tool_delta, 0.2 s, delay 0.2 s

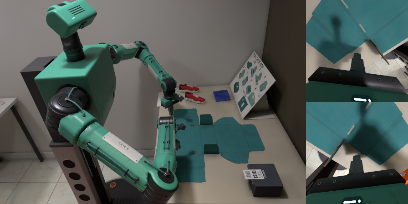R -20 883 827, -1 100 0, 70 1 -71, 0. L 10 881 1186, -1 100 0, -81 -1 -58, 0. Base. Camera 940, -7 55 83, 99 12 0

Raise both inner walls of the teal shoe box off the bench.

R474591505500499531500 L475409504500500469500 B500500500
